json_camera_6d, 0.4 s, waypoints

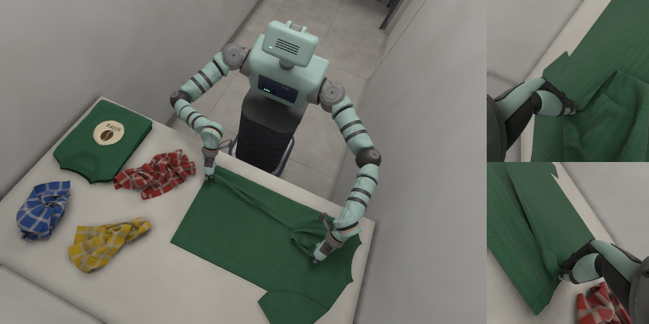R -139 58 1131, -10 44 89, -17 88 -45, 0, tips 11 31 105, 18 41 105, 3 43 106. L 265 353 1026, -11 44 89, 57 -71 42, 0, tips 11 -37 105, 18 -37 104, 3 -43 108. Base. Camera 1898, 10 -44 -89
{"right": {"position": [-0.139, 0.058, 1.131], "rotation": [0.980, 0.196, 0.017, -0.167, 0.876, -0.453], "gripper": 0.000, "thumb": [0.011, 0.031, 0.105], "index": [0.018, 0.041, 0.105], "middle": [0.003, 0.043, 0.106]}, "left": {"position": [0.265, 0.353, 1.026], "rotation": [-0.817, -0.550, 0.175, 0.567, -0.710, 0.418], "gripper": 0.000, "thumb": [0.011, -0.037, 0.105], "index": [0.018, -0.037, 0.104], "middle": [0.003, -0.043, 0.108]}, "base": [0.000, 0.000, 0.000]}

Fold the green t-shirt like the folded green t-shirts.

{"right": {"position": [-0.139, 0.059, 1.132], "rotation": [0.981, 0.196, 0.017, -0.166, 0.875, -0.455], "gripper": 0.000, "thumb": [0.018, 0.071, 0.081], "index": [0.014, 0.017, 0.091], "middle": [0.004, 0.029, 0.098]}, "left": {"position": [0.265, 0.356, 1.027], "rotation": [-0.818, -0.547, 0.177, 0.566, -0.709, 0.421], "gripper": 0.000, "thumb": [0.018, -0.076, 0.081], "index": [0.014, -0.015, 0.090], "middle": [0.005, -0.025, 0.096]}, "base": [0.000, 0.000, 0.000]}
